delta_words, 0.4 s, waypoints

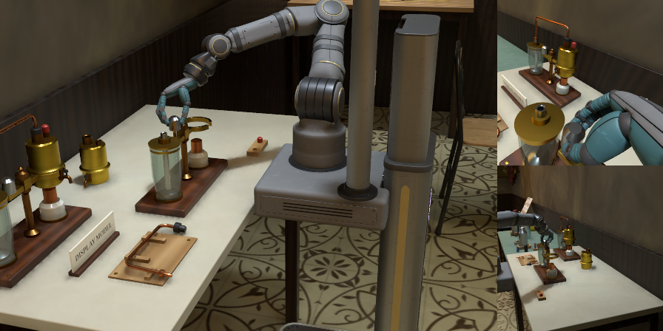R -194 538 1509, 1 85 -53, -100 0 -2, 20, tips 13 22 104, 20 55 105, 6 56 104. Base. Camera 733, -1 40 92, 100 3 0

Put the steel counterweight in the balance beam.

R left 1 down 15 away 1 tipaway 0 close 14t502516495i499492498m500494498 B500500500
